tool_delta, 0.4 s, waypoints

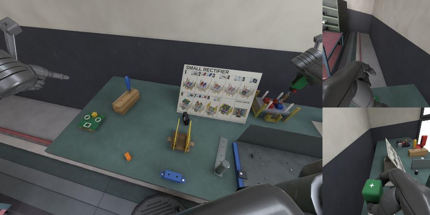R 724 351 543, 35 70 63, 89 -3 -46, 37, tips 15 19 124, 24 71 126, 6 71 125, -10 43 56, -22 42 51. L -389 252 390, 13 65 75, 99 -1 -16, 54, tips 15 1 125, 15 -92 126, 6 -43 72, -10 -40 64, -21 -39 58. Base. Head -16 47. Camera 634, 0 73 68, 100 0 0

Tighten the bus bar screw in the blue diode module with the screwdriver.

R493500505500500500484t502522495i499491498m500487495r500500500l500500500 L499500499500500500500t500500500i499499500m499500500r500500500l500500500 B500500500 E500500
